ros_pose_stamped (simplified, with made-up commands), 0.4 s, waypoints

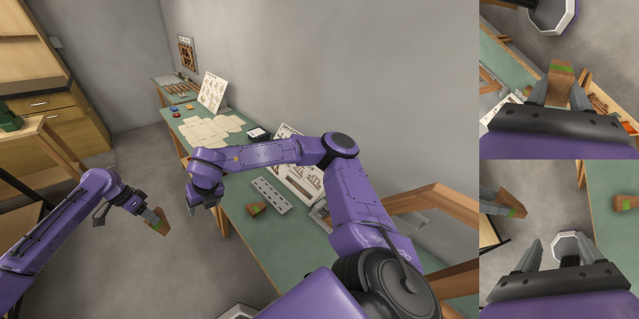R 425 -69 305, 18 13 -98, 2 -99 -13, 69. L 532 107 204, -28 -34 -90, 79 44 -42, 42. Base. Head -28 42. Camera 124 -38 759, 66 -35 -67, -47 -88 0
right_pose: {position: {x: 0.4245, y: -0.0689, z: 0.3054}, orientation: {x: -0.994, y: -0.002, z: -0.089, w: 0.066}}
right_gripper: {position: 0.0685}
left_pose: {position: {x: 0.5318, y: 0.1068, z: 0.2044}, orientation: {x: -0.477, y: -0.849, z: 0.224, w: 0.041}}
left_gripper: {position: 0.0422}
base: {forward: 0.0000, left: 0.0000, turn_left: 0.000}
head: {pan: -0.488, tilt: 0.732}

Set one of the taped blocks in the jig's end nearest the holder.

right_pose: {position: {x: 0.4246, y: -0.0708, z: 0.3053}, orientation: {x: -0.994, y: -0.002, z: -0.090, w: 0.066}}
left_pose: {position: {x: 0.5316, y: 0.1063, z: 0.2049}, orientation: {x: -0.477, y: -0.849, z: 0.224, w: 0.042}}
left_gripper: {position: 0.0323}
base: {forward: 0.0000, left: 0.0000, turn_left: -0.088}
